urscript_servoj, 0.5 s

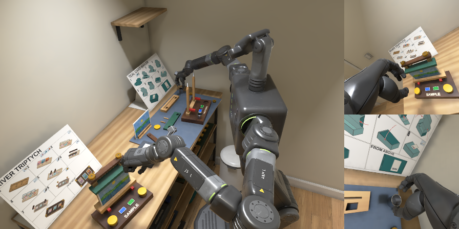R joints 86 86 -118 62 77 -31 46, 352 -770 911, 0 0 -100, 60 -80 0, 48, tips 15 16 124, 23 78 125, 6 79 125, -10 40 66, -21 39 59. L joints 109 78 -94 124 69 -58 41, 456 289 1177, 26 -5 -96, -94 21 -26, 24, tips 15 -27 124, 24 -66 125, 6 -66 125, -10 -41 66, -22 -40 59. Torso joints 374. Base. Camera 228 873 1860, 10 -80 -59, -99 -8 -7
servoj([1.5060, 1.5045, -2.0594, 1.0787, 1.3388, -0.5426, 0.8003]) # right
rq_move(129) # right
set_thumb([0.015, 0.016, 0.124]) # right
set_index([0.023, 0.078, 0.125]) # right
set_middle([0.006, 0.079, 0.125]) # right
set_ring([-0.010, 0.040, 0.066]) # right
set_little([-0.021, 0.039, 0.059]) # right
servoj([1.8963, 1.3648, -1.6336, 2.1666, 1.2053, -1.0077, 0.7221]) # left
rq_move(191) # left
set_thumb([0.015, -0.027, 0.124]) # left
set_index([0.024, -0.066, 0.125]) # left
set_middle([0.006, -0.066, 0.125]) # left
set_ring([-0.010, -0.041, 0.066]) # left
set_little([-0.022, -0.040, 0.059]) # left
set_torso([0.374])
set_base([0.000, 0.000, 0.0000])

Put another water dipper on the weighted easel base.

servoj([1.4209, 1.4513, -2.0925, 1.0273, 1.3797, -0.4517, 0.8379]) # right
rq_move(128) # right
set_index([0.023, 0.077, 0.125]) # right
set_ring([-0.010, -0.041, 0.067]) # left
set_little([-0.021, -0.040, 0.059]) # left
set_base([0.000, 0.000, -0.0001])
